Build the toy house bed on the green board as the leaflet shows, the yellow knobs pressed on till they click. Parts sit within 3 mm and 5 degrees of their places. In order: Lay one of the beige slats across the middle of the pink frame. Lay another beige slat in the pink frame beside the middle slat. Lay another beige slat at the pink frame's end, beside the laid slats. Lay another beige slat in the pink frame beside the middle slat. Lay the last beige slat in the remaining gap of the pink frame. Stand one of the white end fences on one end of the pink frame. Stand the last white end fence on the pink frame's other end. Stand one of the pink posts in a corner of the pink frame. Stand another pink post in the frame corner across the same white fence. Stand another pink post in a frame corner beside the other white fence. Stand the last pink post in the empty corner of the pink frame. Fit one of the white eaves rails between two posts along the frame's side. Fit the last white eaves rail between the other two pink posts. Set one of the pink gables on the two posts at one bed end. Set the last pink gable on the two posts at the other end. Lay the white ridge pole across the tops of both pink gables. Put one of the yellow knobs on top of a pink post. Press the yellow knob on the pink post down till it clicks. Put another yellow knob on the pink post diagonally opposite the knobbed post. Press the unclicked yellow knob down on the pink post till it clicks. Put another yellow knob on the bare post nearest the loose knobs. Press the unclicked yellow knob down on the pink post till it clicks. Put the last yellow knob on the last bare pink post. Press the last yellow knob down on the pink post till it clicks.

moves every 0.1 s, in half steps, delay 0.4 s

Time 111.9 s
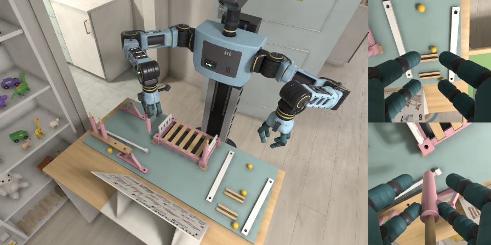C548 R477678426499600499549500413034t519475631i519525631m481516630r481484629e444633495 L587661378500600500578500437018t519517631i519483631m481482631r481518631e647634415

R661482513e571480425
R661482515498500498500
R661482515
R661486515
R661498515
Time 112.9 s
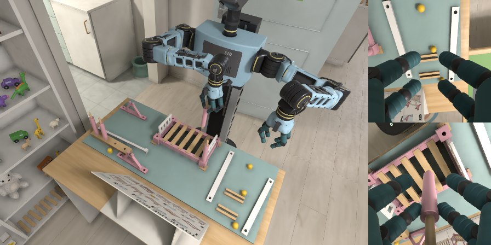C548 R545674431498600499549500413034t519475631i519525631m481516630r481484629e475627467 L587661378500600500578500437018t519517631i519483631m481482631r481518631e647634415

R514564505e508526496
Re502518498
hold
hold
hold
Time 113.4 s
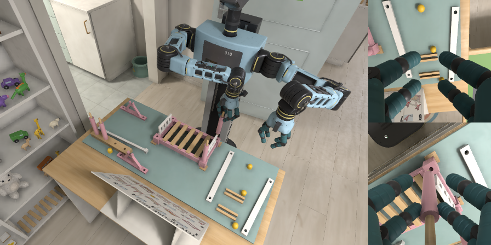C548 R557690432499600499549500413034t519475631i519525631m481516630r481484629e486633462 L587661378500600500578500437018t519517631i519483631m481482631r481518631e647634415

R500500502
R498502500
R494504494498500498500
R492506492
R494506492
R496508498
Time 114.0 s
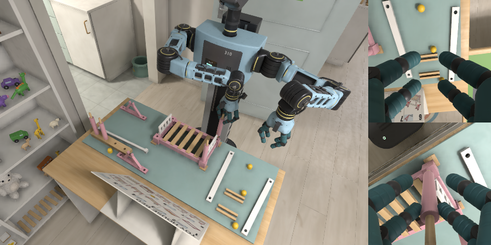C548 R557692432499600499549499413034t519475631i519525631m481516630r481484629e486634462 L587661378500600500578500437018t519517631i519483631m481482631r481518631e647634415

R500512500
R500520502
R500524502
R498526504
R498524504
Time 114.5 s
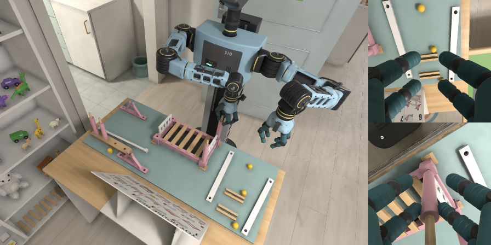C548 R556693430500600498549498413034t519475631i519525631m481516630r481484629e485635462 L587661378500600500578500437018t519517631i519483631m481482631r481518631e647634415

R500518504
hold
R500504502
hold
hold
